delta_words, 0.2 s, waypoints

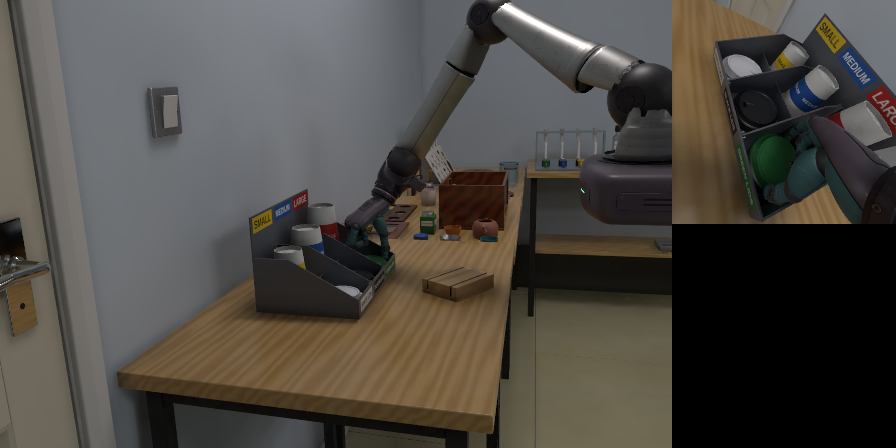R 50 386 1317, 0 100 -1, -90 0 -43, 51, tips 15 1 124, 15 90 126, 6 44 66, -10 41 59, -21 40 54. Base. Camera 427, -1 22 97, 100 5 0

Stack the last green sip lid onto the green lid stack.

R down 2 close 15t500505501i499495501m500500500r500500500l501500500 B500500500
